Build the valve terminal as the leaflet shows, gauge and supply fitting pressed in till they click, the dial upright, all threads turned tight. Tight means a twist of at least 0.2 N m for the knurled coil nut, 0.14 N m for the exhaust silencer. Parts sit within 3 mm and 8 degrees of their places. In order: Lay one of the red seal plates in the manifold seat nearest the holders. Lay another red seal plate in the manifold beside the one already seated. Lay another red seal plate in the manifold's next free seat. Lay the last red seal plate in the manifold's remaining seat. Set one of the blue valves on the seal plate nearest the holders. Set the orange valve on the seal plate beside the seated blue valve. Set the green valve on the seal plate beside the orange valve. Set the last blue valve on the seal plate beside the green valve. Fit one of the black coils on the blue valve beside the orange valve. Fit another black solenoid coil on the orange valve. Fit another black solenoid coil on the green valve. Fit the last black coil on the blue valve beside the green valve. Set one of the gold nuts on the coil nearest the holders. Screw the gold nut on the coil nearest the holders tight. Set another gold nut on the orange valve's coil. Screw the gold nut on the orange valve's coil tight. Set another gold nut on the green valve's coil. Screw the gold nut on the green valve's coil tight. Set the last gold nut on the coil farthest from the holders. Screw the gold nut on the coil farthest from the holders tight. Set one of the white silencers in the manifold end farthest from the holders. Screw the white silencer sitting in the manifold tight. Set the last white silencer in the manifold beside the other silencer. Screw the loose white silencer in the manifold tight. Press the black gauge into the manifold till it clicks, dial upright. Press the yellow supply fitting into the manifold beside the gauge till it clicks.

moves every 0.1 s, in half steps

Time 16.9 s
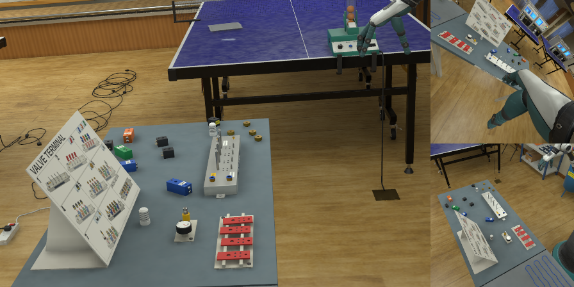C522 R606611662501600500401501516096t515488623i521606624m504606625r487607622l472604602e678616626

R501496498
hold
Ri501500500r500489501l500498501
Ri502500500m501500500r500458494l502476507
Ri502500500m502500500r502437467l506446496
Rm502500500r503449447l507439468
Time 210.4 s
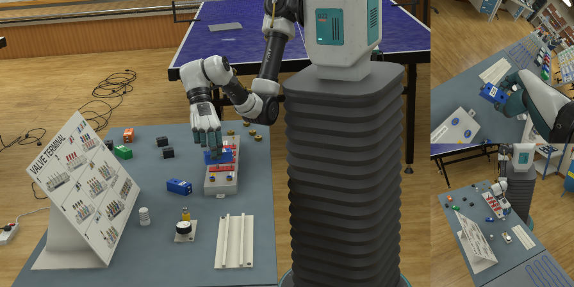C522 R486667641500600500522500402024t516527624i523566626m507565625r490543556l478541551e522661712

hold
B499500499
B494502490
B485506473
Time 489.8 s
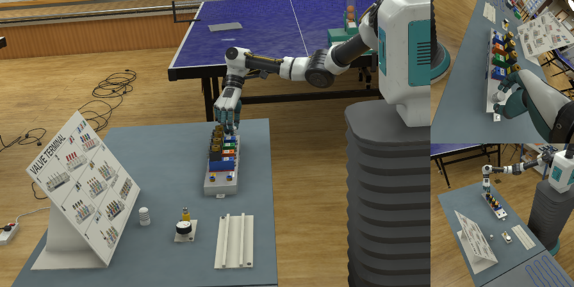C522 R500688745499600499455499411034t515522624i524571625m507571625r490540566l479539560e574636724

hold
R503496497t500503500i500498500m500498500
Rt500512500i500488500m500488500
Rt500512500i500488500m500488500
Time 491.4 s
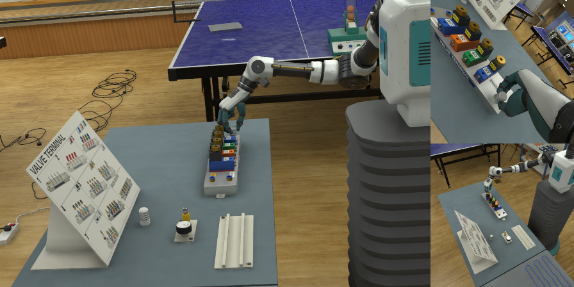C522 R500688744500600499406499467015t508533623i524561624m506565625r491540558l479540553e598642730

Rt514530487l500501499
R499496502500504500500
R499496502500526500500t515530487r500501499l500501499
R499496502502548499500
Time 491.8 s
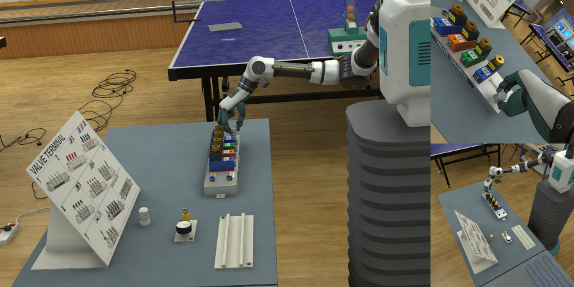C522 R500688744500600499405499470015t509533623i524561625m505565625r490541557l478541552e600642730

R498496501502540501500
R498496501501518502500t516530487i497486495r500502499
R499496502500506500500
Rt518531486
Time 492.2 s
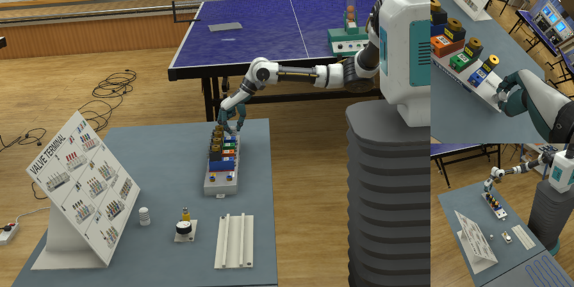C522 R500688744499600499400499490014t508533623i525560625m505565625r490543556l478542551e602644728

R499496502502504499500
R499496502502516499500
R501496502500530500500t519531486i496487494
R501496502500526500500
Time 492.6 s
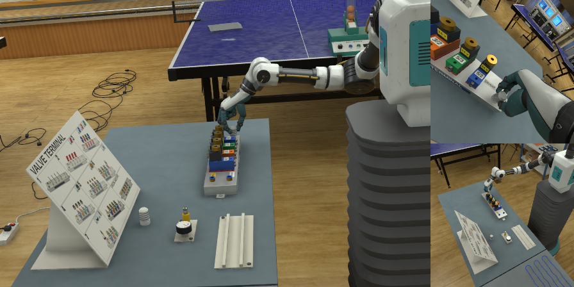C522 R500688744500600499400500500013t508534623i526560625m505565625r490543556l478542551e602646727

Rt521530486i495486494m500482492
R499494502
hold
Rt517525490i496488496m500485494
Rt508510498i498496499m500494498
Rt500499500i500501500m500501500
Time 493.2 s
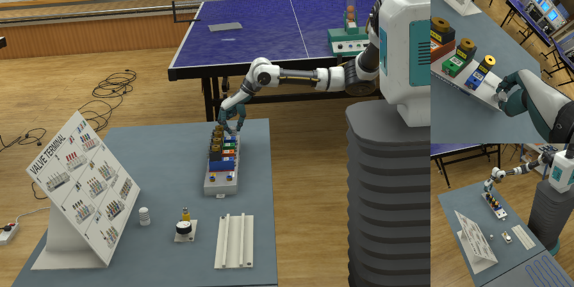C522 R500688744500600499400500504014t507533623i526560625m506565625r490543556l478542551e602646727

Rt500497500i500503500m500503500
Rt500496500i500504500m500505500
Rt504490501i500509500m500508500r500499502l500500502
Rt506491501i499509500m500504500r500498506l500499503
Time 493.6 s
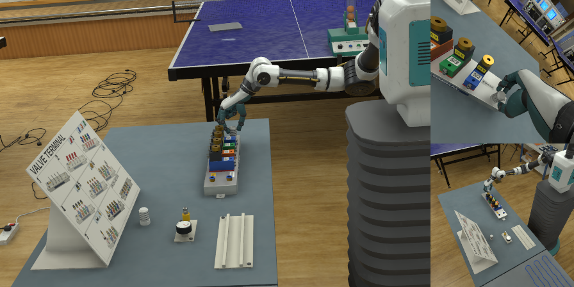C522 R500688745500600500400500505022t507530623i526565625m506569625r490543556l478542551e602646727

Rt506494501i498507500r500498504
Ri498502500r500497504l501498505
R501486496t502500500m501499500r500498504l500499503
R501470498i499499500l500500503
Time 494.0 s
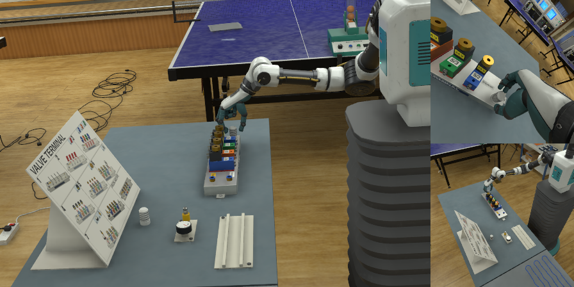C522 R500687744500600500400500506035t514522624i524572625m506572625r490539562l478540557e602646727

R501442498t501500500l500500502
R500422494r500501502
R488426464500490500500r500501502l501499502
R476446428500478500500
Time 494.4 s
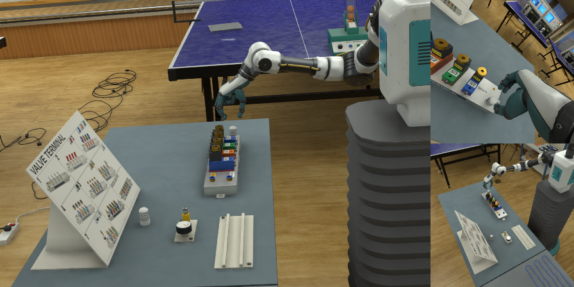C522 R499674742499600500400499503034t515522624i524572625m507571625r490540565l478540559e601641731

R464468398500470500500
R456486383502466499500
R454496376502464499500
R455496378500464500500
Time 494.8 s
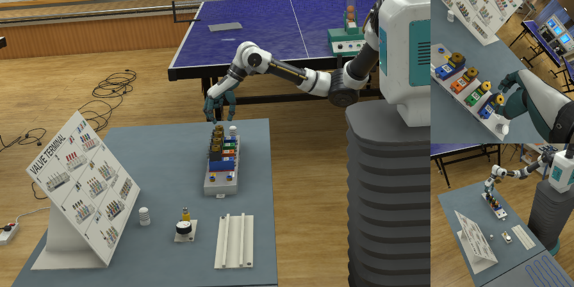C522 R490670718500600500402500479034t515522624i524572625m507571625r490540566l479539560e586653714

R457496377500464500500
R457496377500464500500
R457496377500464500500
R457496377501464502500
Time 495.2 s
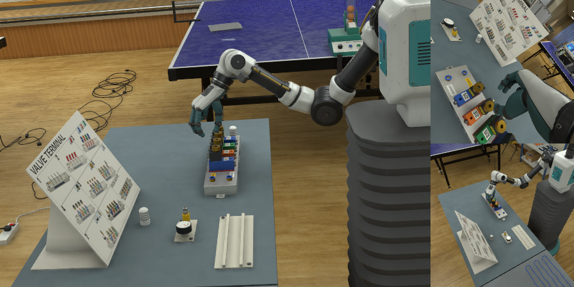C522 R480670692500600500412500453034t515522624i524572625m507571625r490540566l479539560e569657690

R459496378501464502500
R458496377500464500500
R457496377500464500500
R457496379500464500500
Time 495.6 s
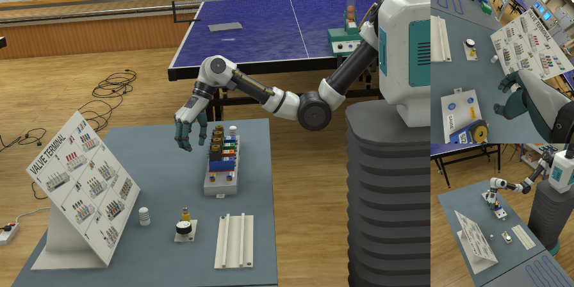C522 R470671666500600500428500431034t515522624i524572625m507571625r490540566l479539560e557651669

R462496390501468502500
R468494405501472502500
R479496429500480500500
R487496458500488500500
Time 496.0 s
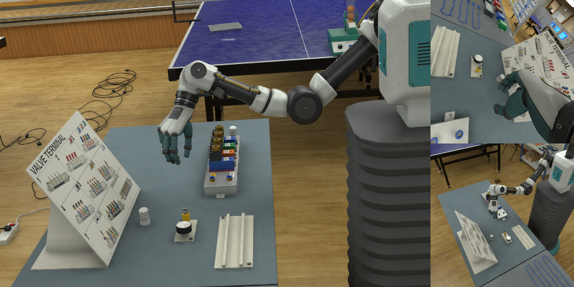C522 R462670646500600500444500417034t515522624i524572625m507571625r490540566l479539560e549642657

R495496481501494502500
hold
hold
hold
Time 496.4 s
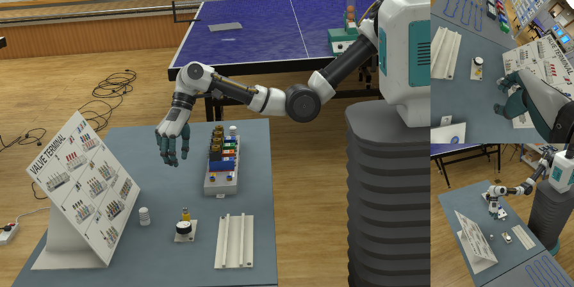C522 R461670644499600500446500416034t515522624i524572625m507571625r490540566l479539560e548641655

hold
B505506500
B515516500
R498500492 B525527499
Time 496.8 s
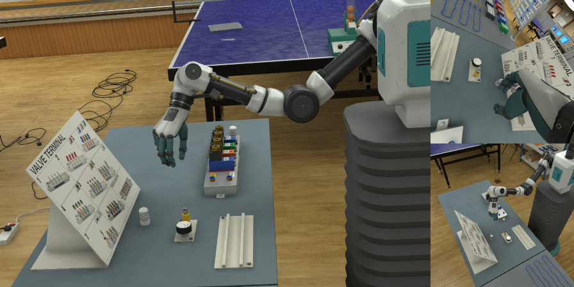C522 R460670642499600500446499416034t515522624i524572625m507571625r490540566l479539560e545641653

B532536499
B536540499
B534538499
B528531499
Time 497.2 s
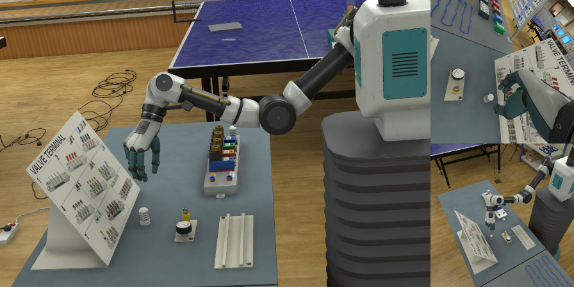C522 R441671623500600501446500416034t515522624i524572625m507571625r490540566l479539560e530640637

B519521499
B509509500
hold
hold
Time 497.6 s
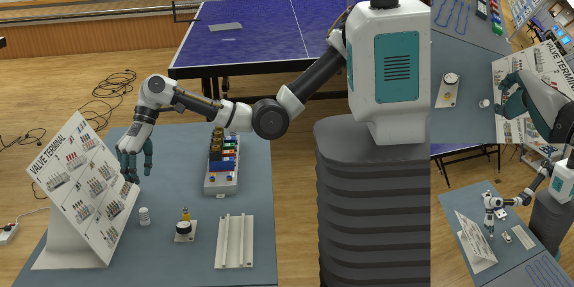C522 R438670620499600500446500416034t515522624i524572625m507571625r490540566l479539560e525641632

hold
hold
hold
hold
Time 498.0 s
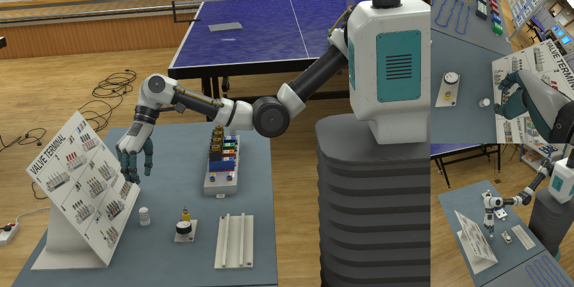C522 R438671621499600500446500416034t515522624i524572625m507571625r490540566l479539560e524641632

hold
hold
R504512499t500498500i500502500m500502500
R503530497
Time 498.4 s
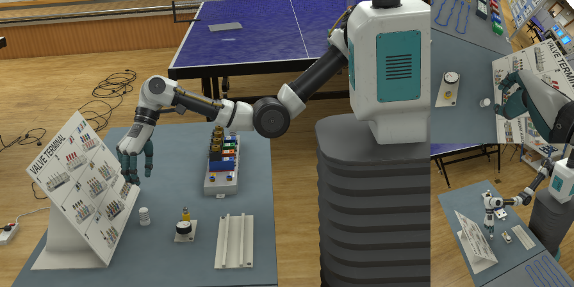C522 R438673621499600500446500416036t515521624i524572625m507572625r490540566l479539560e525641632

R503554495
R501564496
R503552497500500500500
R504532499
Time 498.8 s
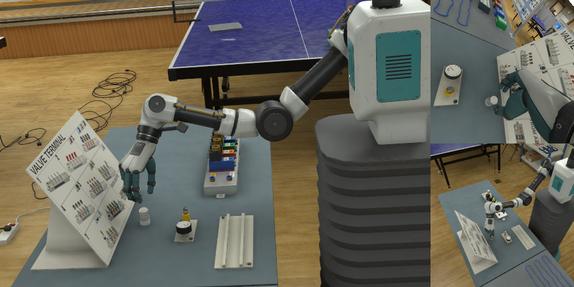C522 R438685620500600500446500416038t514520624i524573625m507573625r490540566l479539560e527643633

R504514499
hold
R501496498
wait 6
R503496497
hold
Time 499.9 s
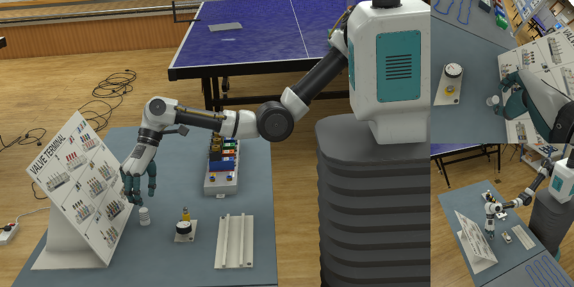C522 R439686620499600500445500416038t514520624i524573625m507573625r490540566l479539560e527644633

R501496498
hold
hold
R499504498
R498512499
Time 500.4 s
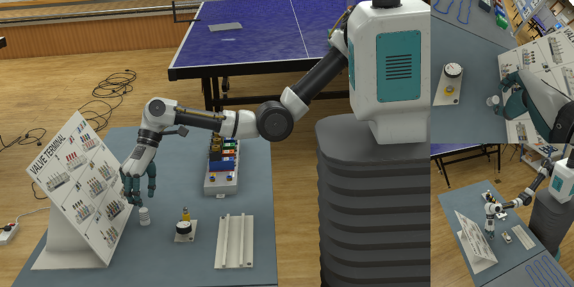C522 R438687620500600500446500416038t514520624i524573625m507573625r490540566l479539560e527644633

R494522502
R492530502500500500500
R496532499
R499528498
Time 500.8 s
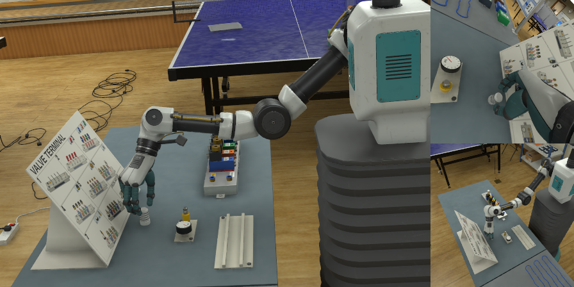C522 R437693621500600500446500416038t514520624i524573625m507573625r490540566l479539560e526642634

R501518498500500500500
R503508497
R501500498
hold
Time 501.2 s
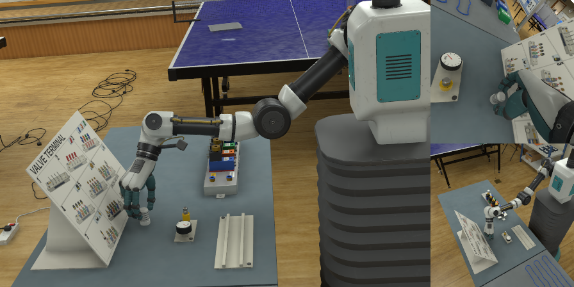C522 R437696621500600500446500416038t514520624i524573625m507573625r490540566l479539560e525642634

hold
hold
Rt501512500i500489500m500488500
hold
Rt500511500i500489500m500487500
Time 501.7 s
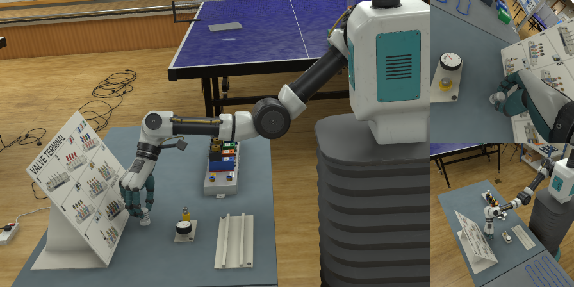C522 R437696621500600500446500416022t515528624i524566625m507565626r490540566l479539560e525642634

R503498497t500506500m500497499
Rt500503499i500499500
Rt501510496i499498498m499496497r500501498l500500498
Rt502516494i499494497m499492496r500500497
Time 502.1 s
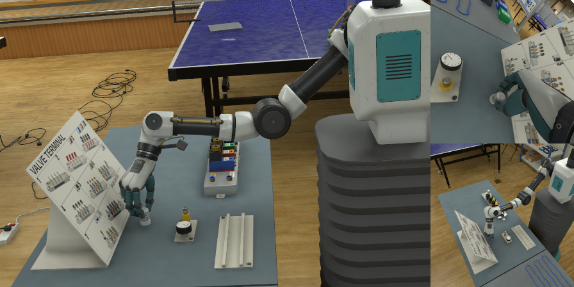C522 R437696620500600500445500416019t515530624i524564625m506563625r490540565l479539559e525642634

Rt502516495m499491497l501500497
R502488499i499492498r500500497
R502476499r500500497l501501497
R502454499r500500497
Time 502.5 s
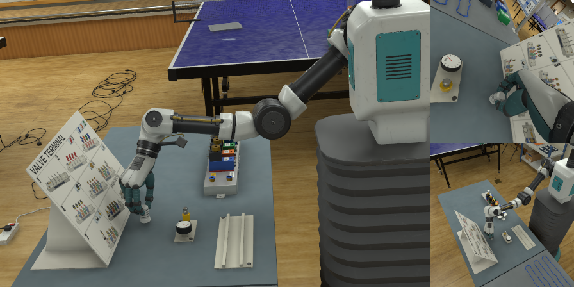C522 R437693621500600500445500416017t516530624i524563625m506562625r490540561l479540555e526642634

R501430498r500500497l500500498
R505410503r500500497l500500498
R508402512500502500500t500510498i499495499m500495498l500500498
R515408531500504500500t500511497m500494497r499501498l500501498
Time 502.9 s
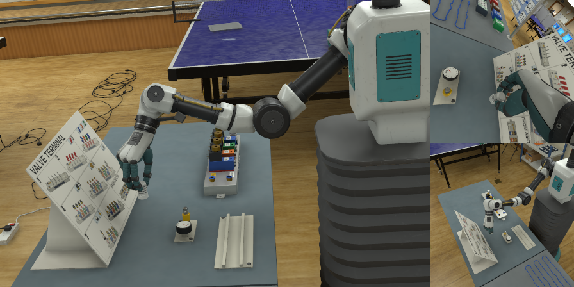C522 R437677622500600500445500416018t516530624i524563625m506562625r491540559l479540553e525642634

R524418558500504500500t500513496i499494498m500493497
R535442584499506498500t501515496i499493498r500501499l500501499
R542468603499508498500t501516495m500492497r500501499l500501499
R545488612499510498500
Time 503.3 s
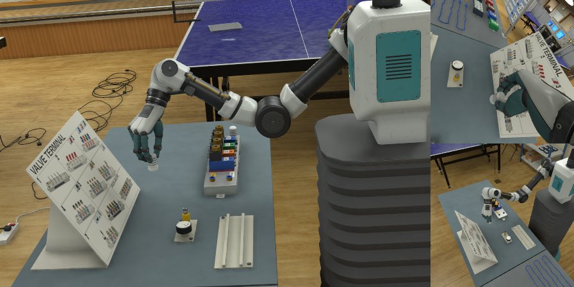C522 R445665642500600500440500420017t515530624i524563625m506562625r490541557l478541551e527645645

R545494614500510500500r500501499
R547496614500510500500
R547498614500508500500
R545498614499508498500r499501499
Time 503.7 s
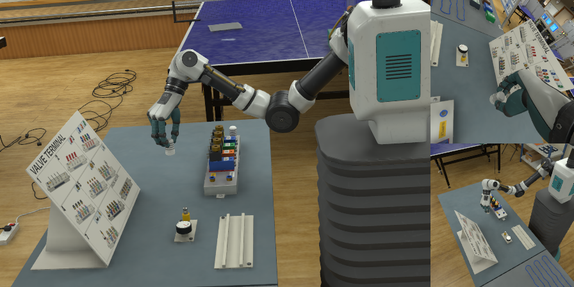C522 R455664667500600500435499424017t515530624i524563625m506562625r490542556l478542551e536650667

R546498616499510498500
R548498616500510500500
R547498614500510500500
R547496614500508500500
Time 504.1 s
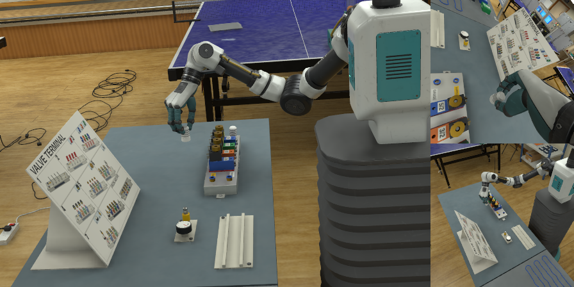C522 R465665692500600499430500429017t515530624i524563625m506562625r490543556l478542551e550646691

R545496614500508500500
R545498614502510499500
R545498614502510499500
R547496614500510500500
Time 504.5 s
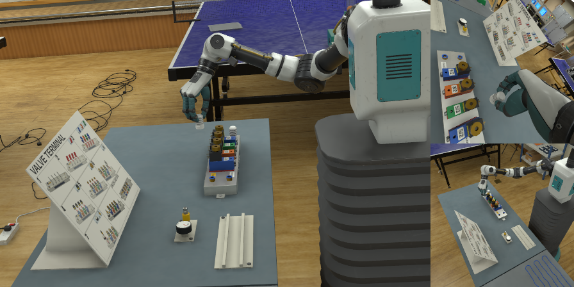C522 R475665718500600500425500434017t515530624i524563625m506562625r490543556l478542551e563635708

R547496614500510500500
R547498614500510500500
R544502610500508500500
R535520584502506501500
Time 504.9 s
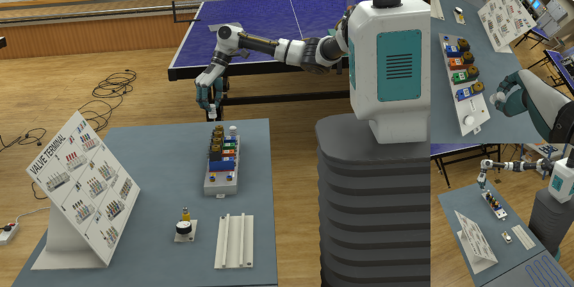C522 R485665742500600499421499439017t515530624i524563625m506562625r490543556l478542551e569624716

R520552542502504499500
R507572511
R499570498
R499552496
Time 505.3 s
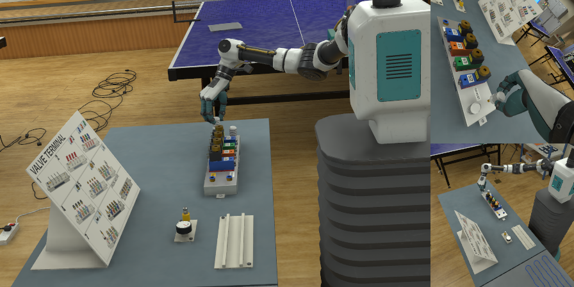C522 R486678746500600499420500440017t515530624i524563625m506562625r490543556l478542551e566628714

R501534496
R503516495
hold
hold
hold
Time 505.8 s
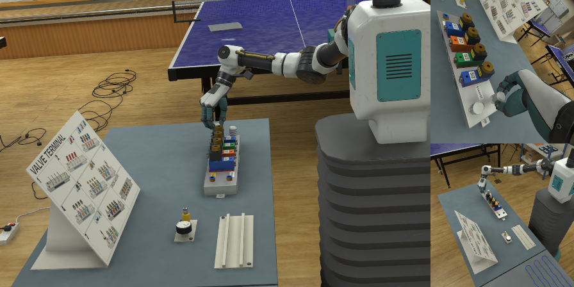C522 R486684745500600500420500440017t515530624i524563625m506562625r490543556l478542551e565630712

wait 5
Ri498492498
hold
hold
hold
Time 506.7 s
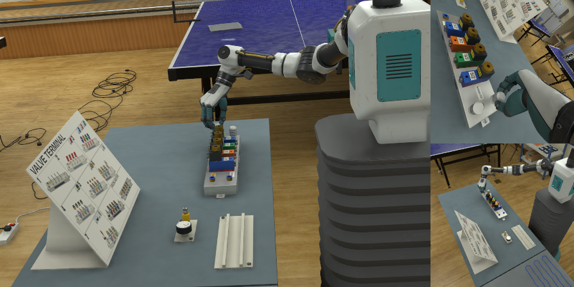C522 R486684745500600500420500440017t515530624i523563625m506562625r490543556l478542551e565630712

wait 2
R503498497
R504500499
R502502499
R501504498501500502500
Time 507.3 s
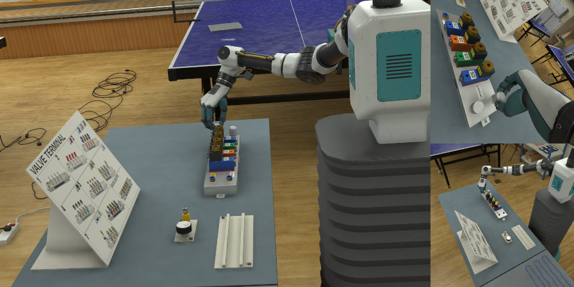C522 R486685746500600500420500440017t515530624i523563625m506562625r490543556l478542551e565630712

R503506495
R503506497
R501504498
R501508498500506500500
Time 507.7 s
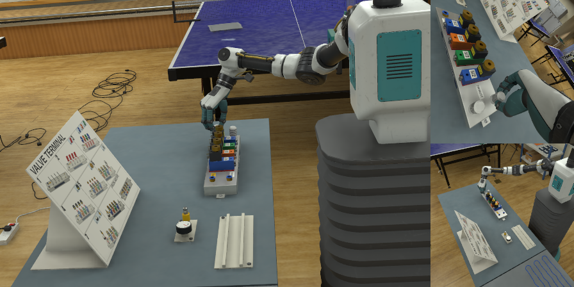C522 R486686746499600500420499441017t515530624i523563625m506562625r490543556l478542551e564630712

R504508499499534498500
R506506498499562498500
R505506497500572500500
R504498499500570500500
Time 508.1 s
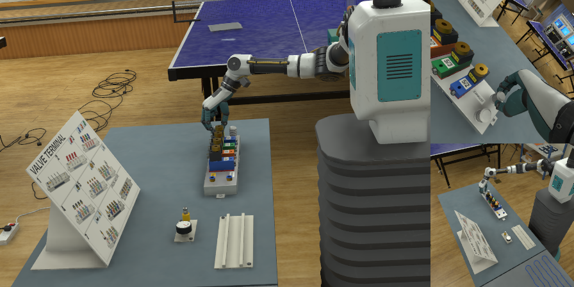C522 R486687746500600500402500479017t515530624i523563625m506562625r490543556l478542551e578631715

R502498499498566501500
R501496498501546502500
R501490498
R501490498500504500500
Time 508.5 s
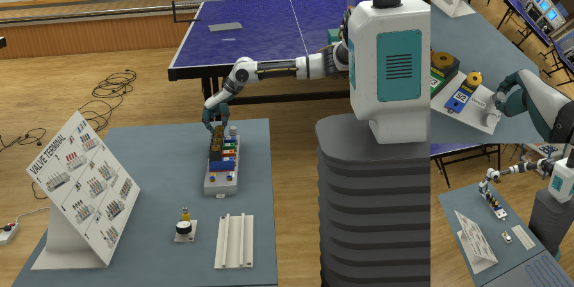C522 R486687745500600500400500506017t515530624i523563626m506562625r490543556l478542551e585630716

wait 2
Rt501509498i499495498m500495498
Rt500501500i500499500m500499500
Rt500498500i500502500m500502500
Rt500497500i500504500m500504500
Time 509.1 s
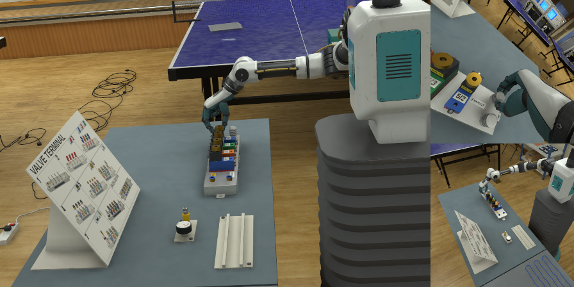C522 R486686746500600500400500506020t515529624i524565626m506564626r490543556l478542551e585630716

Rt500493500i500508500m500509500r500499501l500499501
Rt500485500i500515500m500516500r501497503l500499504
R501498498t500488500i500512500m500512500r500498506l500499503
Rm500507499l501498505
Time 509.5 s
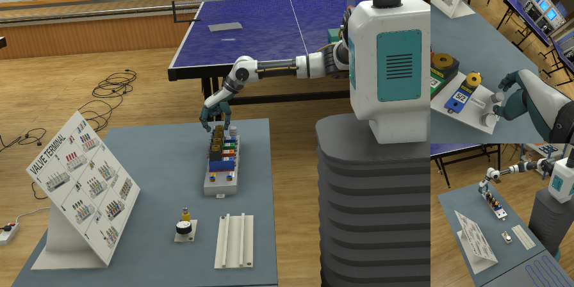C522 R487686746500600500400500506046t515517624i523578626m507578626r490540559l478540554e585629716

Rr500500503l500500503
Rr500500502l500500503
R498496499r500500502l500500502
R489496497i500499500r500500502
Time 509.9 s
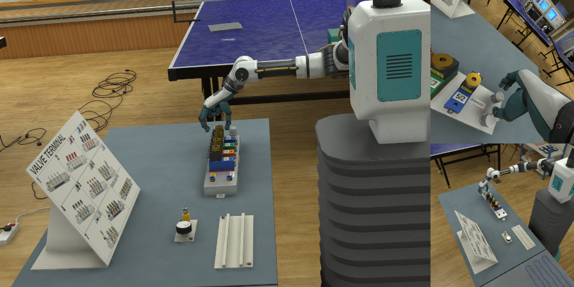C522 R486686746500600500400500506050t515515624i523580626m507579625r490540563l478540557e585630716

R479498493r500500502l501500501
R470498487r500500502l501500501
R469496486r500500502
R472496487
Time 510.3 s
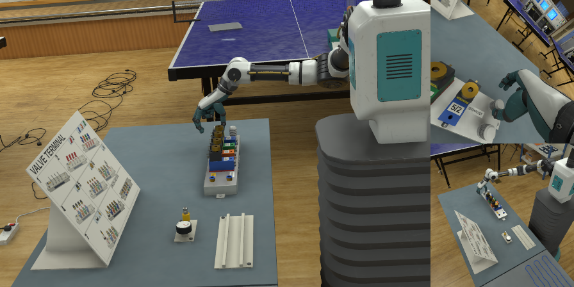C522 R481686744500600500400500506056t514509624i523579626m507579625r490540565l479540559e578636712

R475496492t502507500
R475496499501500502500t502511500
R477496506t501516500
R481496513t497519500
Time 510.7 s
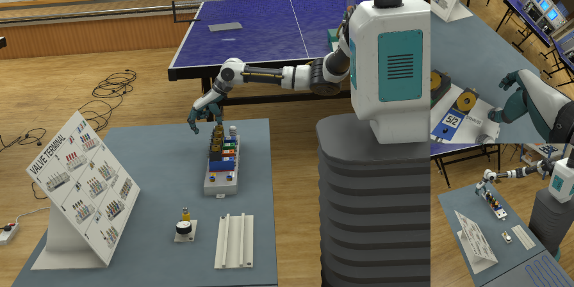C522 R477686743500600499400500506062t520503624i523579626m507579625r490540566l479540559e572639708

R489496520t493520500
R500496523t489515499
R512498522t489506499
R520496511t494500499
